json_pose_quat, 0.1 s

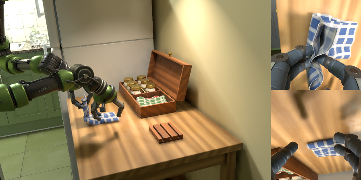R 423 -74 76, 11 41 -91, -96 26 0, 63, tips 0 -41 146, 12 39 147, -12 40 147. L 344 60 82, 22 0 -98, 98 0 22, 0, tips 0 5 141, 12 -5 144, -12 -6 144. Base. Camera 263 -1073 522, 26 91 -33, 95 -29 -7
{"right": {"position": [0.423, -0.074, 0.076], "rotation": [0.173, -0.592, 0.776, 0.132], "gripper": 0.063, "thumb": [0.000, -0.041, 0.146], "index": [0.012, 0.039, 0.147], "middle": [-0.012, 0.040, 0.147]}, "left": {"position": [0.344, 0.060, 0.082], "rotation": [0.077, 0.703, 0.703, 0.077], "gripper": 0.000, "thumb": [0.000, 0.005, 0.141], "index": [0.012, -0.005, 0.144], "middle": [-0.012, -0.006, 0.144]}, "base": [0.000, 0.000, 0.000]}

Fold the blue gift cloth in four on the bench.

{"right": {"gripper": 0.064, "index": [0.012, 0.040, 0.147]}, "left": {"position": [0.366, 0.060, 0.084], "rotation": [0.031, 0.710, 0.703, 0.031], "thumb": [0.000, -0.013, 0.130], "index": [0.012, 0.009, 0.136], "middle": [-0.012, 0.010, 0.136]}}
